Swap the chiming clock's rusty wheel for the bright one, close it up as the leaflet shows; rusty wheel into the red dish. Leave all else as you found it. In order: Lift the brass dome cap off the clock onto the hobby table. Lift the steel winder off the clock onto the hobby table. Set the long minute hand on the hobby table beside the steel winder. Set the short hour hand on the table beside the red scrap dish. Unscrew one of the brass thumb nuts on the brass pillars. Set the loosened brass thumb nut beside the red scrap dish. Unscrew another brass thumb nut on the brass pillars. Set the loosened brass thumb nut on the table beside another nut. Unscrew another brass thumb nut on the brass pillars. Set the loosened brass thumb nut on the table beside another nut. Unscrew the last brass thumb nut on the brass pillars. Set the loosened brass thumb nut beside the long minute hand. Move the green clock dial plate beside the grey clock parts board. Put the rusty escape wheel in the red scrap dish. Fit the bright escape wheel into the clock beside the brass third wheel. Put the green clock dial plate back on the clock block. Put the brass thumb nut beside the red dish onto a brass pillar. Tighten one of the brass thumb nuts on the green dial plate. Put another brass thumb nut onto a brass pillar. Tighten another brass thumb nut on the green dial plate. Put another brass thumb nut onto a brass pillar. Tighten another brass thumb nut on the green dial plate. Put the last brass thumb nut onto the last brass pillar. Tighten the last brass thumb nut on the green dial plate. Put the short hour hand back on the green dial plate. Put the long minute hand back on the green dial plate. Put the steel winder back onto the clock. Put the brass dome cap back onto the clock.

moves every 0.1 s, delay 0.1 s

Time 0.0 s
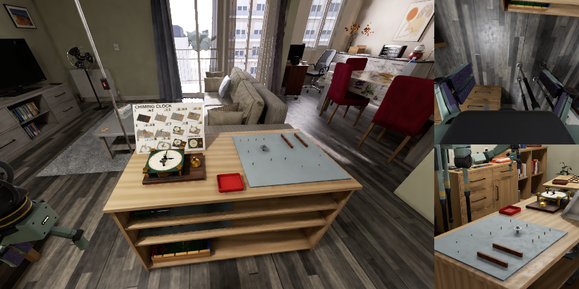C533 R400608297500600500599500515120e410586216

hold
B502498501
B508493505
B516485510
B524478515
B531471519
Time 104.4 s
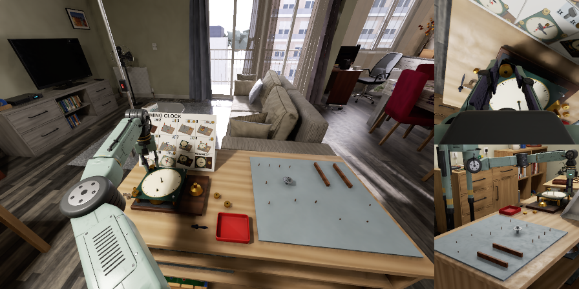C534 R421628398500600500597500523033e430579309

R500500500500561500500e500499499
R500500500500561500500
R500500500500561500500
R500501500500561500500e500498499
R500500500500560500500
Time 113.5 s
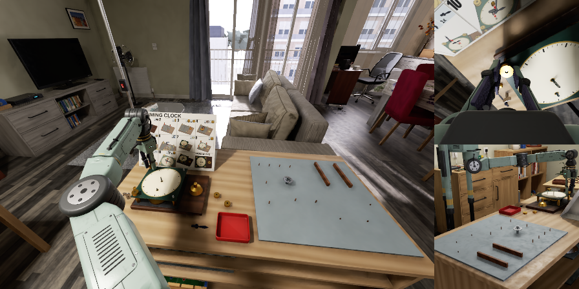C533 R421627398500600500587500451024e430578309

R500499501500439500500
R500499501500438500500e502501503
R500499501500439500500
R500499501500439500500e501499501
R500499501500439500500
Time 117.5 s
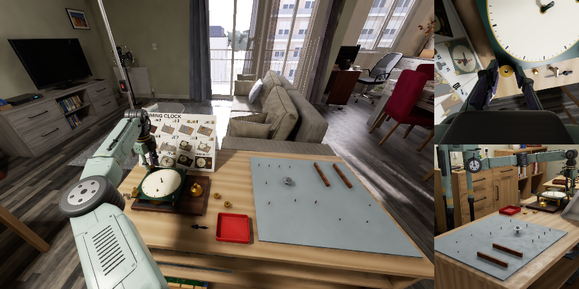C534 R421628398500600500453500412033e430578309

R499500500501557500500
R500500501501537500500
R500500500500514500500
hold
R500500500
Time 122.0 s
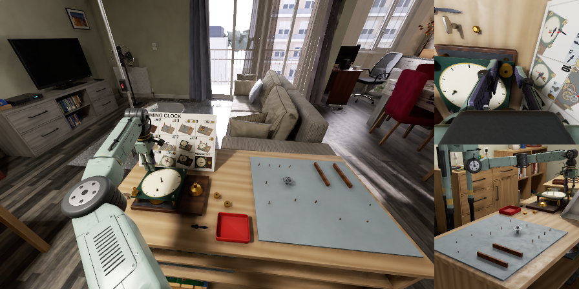C533 R421627398500600500504500600033e430579309

R500500500500556500500
R500501500500558500500e500499501
R500500500500558500500
R500500500500558500500e500496500
R501500500500558500500
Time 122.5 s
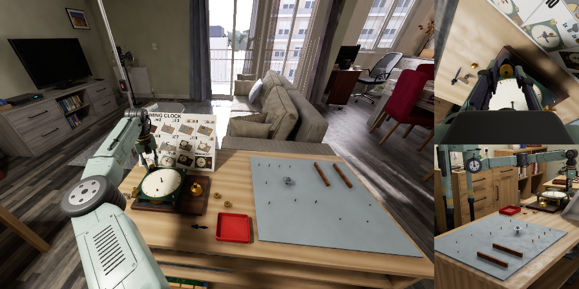C534 R421627398500600500587500549033e430578309

R500500499500558500500
R500500499500558500500
R499500500500557500500e500497499
R500500500500556500500
R500500500500557500500
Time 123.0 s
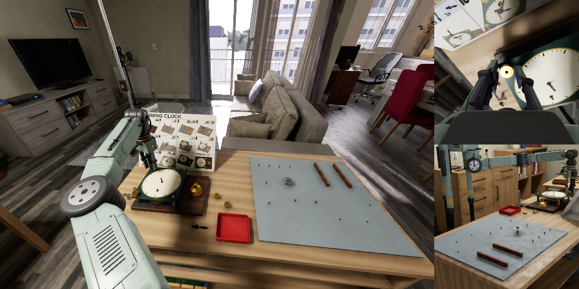C534 R421628398500600500581500442033e430579309

R500500500500557500500
R500500500500557501500e500499501
R500500500500553500500
R500500500500535500500
R500500500500513500500
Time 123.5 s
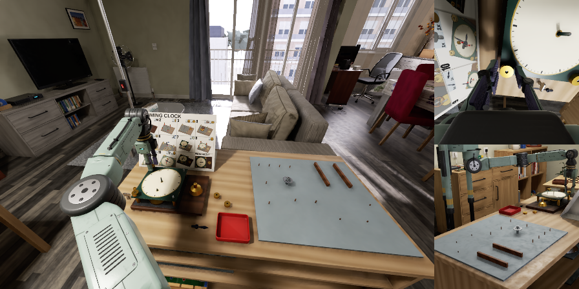C533 R421627398500600500497500400033e430578309

R500500500
hold
R500500500500500500485
R500500499500499500500
R499500499500495500500
R499500500500477500500e499497497
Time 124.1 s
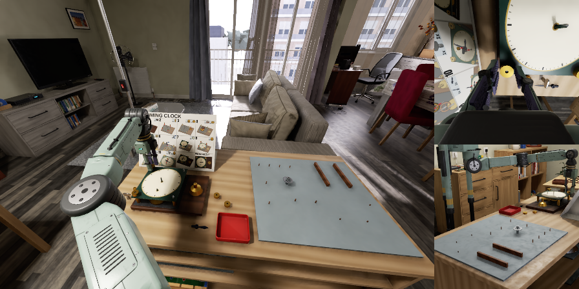C534 R421627398500600500492500400029e430578309

R500500500500456500500
R500500500500445500500
R500500500500444500500e500499499
R500500500500444500490
R500500500500443500500
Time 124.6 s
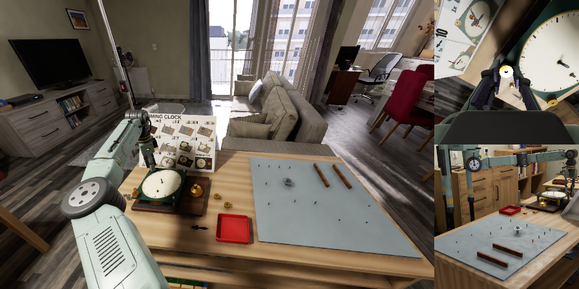C533 R421629398500600500552500415024e430579309

R499500501500443500500
R499500501500444500500e501499501
R499500500500443501500
R499500500500444500500
R499500500500442500500
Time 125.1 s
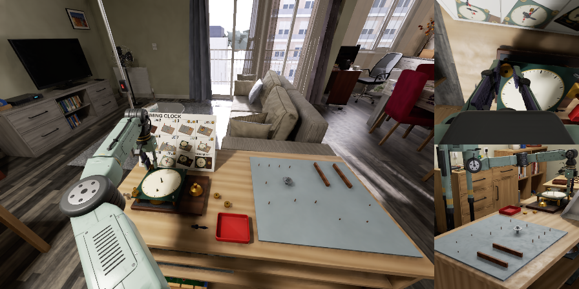C533 R421627398500600500600500499024e430578309

R499500500500443500500e500500501
R499500500500443500500
R499500500500443500500
R499500500500443500500e500499502
R499500500500443500500
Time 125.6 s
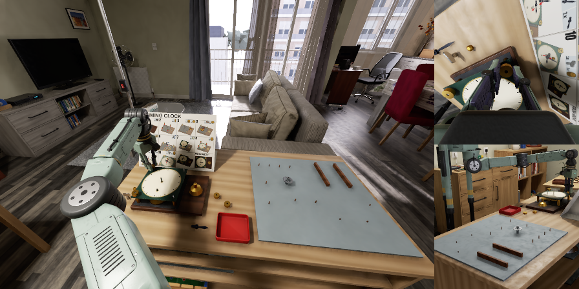C534 R421627398500600500543500590024e430579309

R499500500500444500500
R499500500500443500500e500500500
R499499500500442500500
R500499500500443500500
R500499499500443500500e499499500
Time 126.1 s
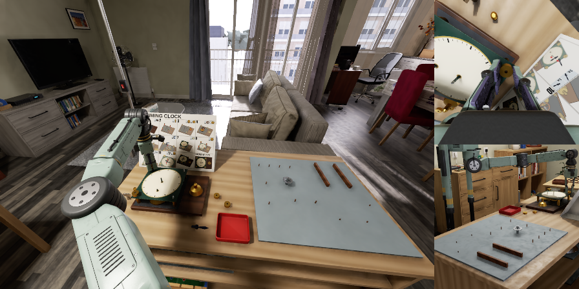C534 R421628398500600500446500584024e430580309

R500499500500448500500
R500499500500465500500
R500500500500486500500
hold
hold
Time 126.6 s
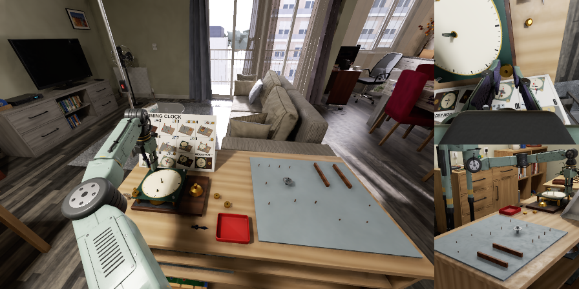C534 R421628398500600500404500527024e430580309

R500490500500501500500
R502481499500505500500
R512478498500520500500
R523483496500537500500e497492496
R532489496500547500500e497495497
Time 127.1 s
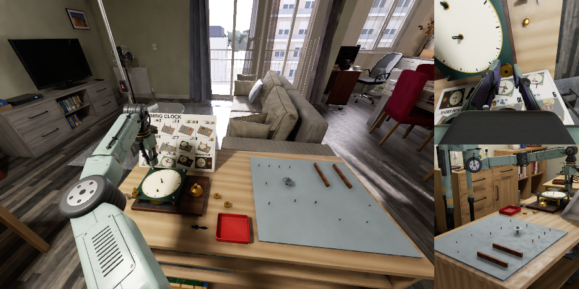C533 R422622398500600501408500539024e430578309

R536493494499551500500e497497496
R539496494499552499500e498499497
R540498494499554499500
R540500494499554499500
R540501494500554500500e501503501
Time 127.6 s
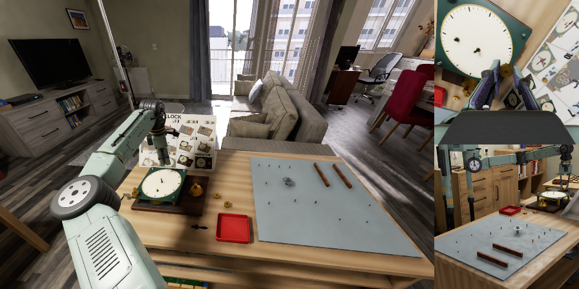C533 R441618395500600500473500596024e429576307

R540501494500553500500e503501504
R539502494500552500500e504502505
R539503494499553499500e505503505
R538504494499553499500e506503506
R539504494500553500500e507499507
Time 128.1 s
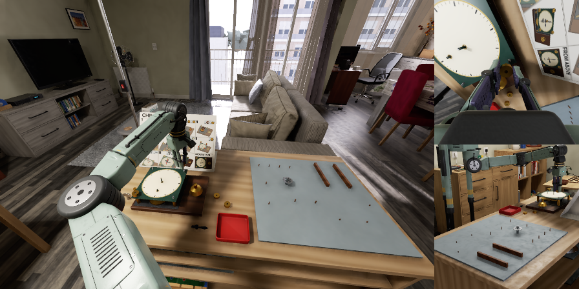C534 R462619391500600500564500576024e430578309

R540505494500553500500e507493506
R539507494500553500500e508493507
R539507494499554499500e509499508
R538510494499553500500e510506509
R538511494500554500500e511506510
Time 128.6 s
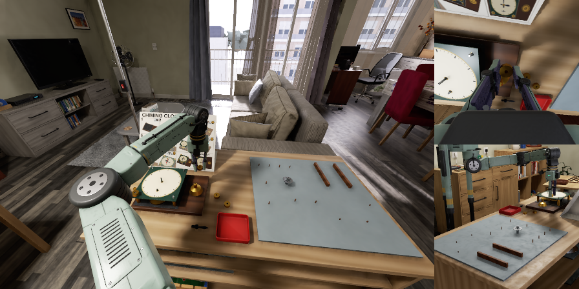C533 R480621388499600500600501501024e434576313

R536514494500553500500e512509511
R533519495500551499500e510512509
R523530497500540499500e507517507
R512539498500526500500e502519502
R505539499500513500500
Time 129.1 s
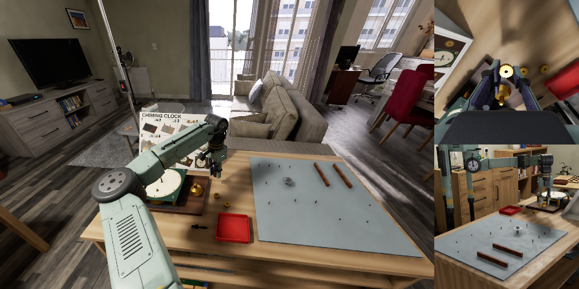C533 R498629385500600500561500420024e440581318

R501532499500505500500
R500521500
R499515500500500500514
hold
R500502500
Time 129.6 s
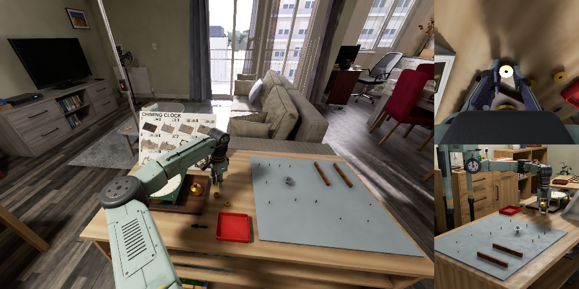C533 R500645385500600500546500411026e440588318

hold
hold
hold
R499491500
R498480500500503500504
